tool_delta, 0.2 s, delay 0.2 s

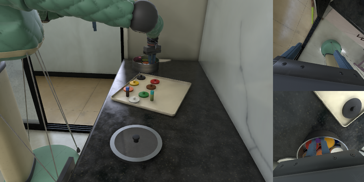R 104 457 1237, 1 100 0, -86 1 -51, 16. L -308 273 1487, 0 100 0, 24 0 -97, 110. Base. Camera 515, 0 47 88, 100 0 0

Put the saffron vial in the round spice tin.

R500500501499500500515 L500500500500500500500 B500500500
